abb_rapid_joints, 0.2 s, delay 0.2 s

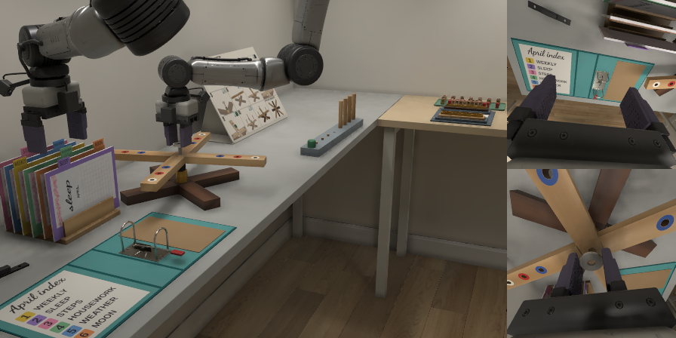R joints 5 -5 -44 89 0 -96 135, 330 48 132, 0 0 -100, -100 1 0, 31. L joints -12 61 -11 112 54 -81 25, 330 448 239, 0 0 -100, 0 -100 0, 94. Torso joints 752. Base. Camera -456 1215 518, 42 -85 -32, -90 -44 -2
T_ROB_R: MoveAbsJ [5.1,-5.1,-44.0,88.8,-0.2,-96.2,134.6], vmax, fine, tool0;
T_ROB_R: g_MoveTo 30.7;
T_ROB_L: MoveAbsJ [-12.0,61.4,-11.1,112.4,54.4,-80.6,25.2], vmax, fine, tool0;
T_ROB_L: g_MoveTo 94.0;
Set_torso [752.2];
Set_base [0.0,0.0,0.0];

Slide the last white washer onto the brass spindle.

T_ROB_R: MoveAbsJ [4.9,-5.0,-43.9,87.9,-0.2,-95.1,134.5], vmax, fine, tool0;
T_ROB_R: g_MoveTo 0.2;
